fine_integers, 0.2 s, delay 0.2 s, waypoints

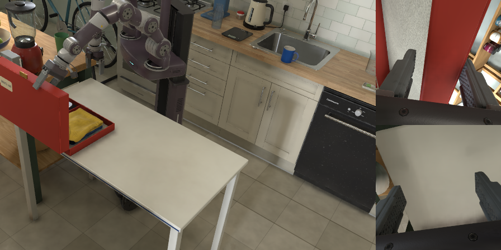R 298 -113 937, 0 0 -100, -43 90 0, 92. L 663 321 1120, 66 14 -74, 67 32 66, 58. Base. Camera 905 1857 2048, -45 -68 -58, -87 47 12
29750,-11330,93681,6905,-30623,21,9202,66321,32092,111995,14182,21041,7095,5791,0,0,0

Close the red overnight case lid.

29756,-11357,93682,6760,-30612,26,9202,66083,31960,111936,14200,21068,7032,5772,1,-1,-3
